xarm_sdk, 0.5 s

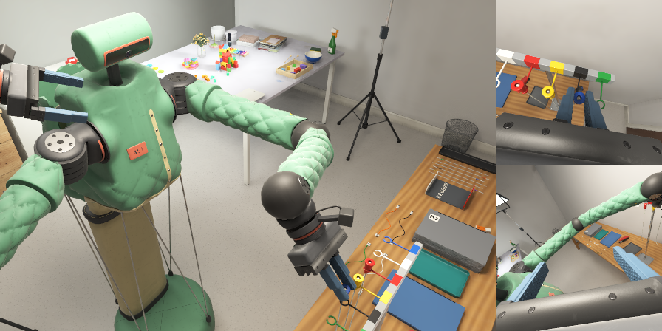R 346 -291 1696, 46 80 -39, 81 -55 -18, 110. L 932 -210 1450, 69 -4 -72, -7 -100 0, 18. Camera 1033 -656 2061, -46 64 -61, 81 58 0
right.set_servo_cartesian([346.3, -290.8, 1696.0, -155.4, -64.7, 33.3])
right.set_gripper_position(850)
left.set_servo_cartesian([932.3, -209.7, 1449.5, -179.6, -44.0, -4.0])
left.set_gripper_position(138)

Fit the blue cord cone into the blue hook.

right.set_servo_cartesian([347.1, -290.1, 1696.0, -155.3, -64.7, 33.3])
left.set_servo_cartesian([909.2, -198.7, 1452.9, -179.7, -44.0, -3.9])
left.set_gripper_position(85)
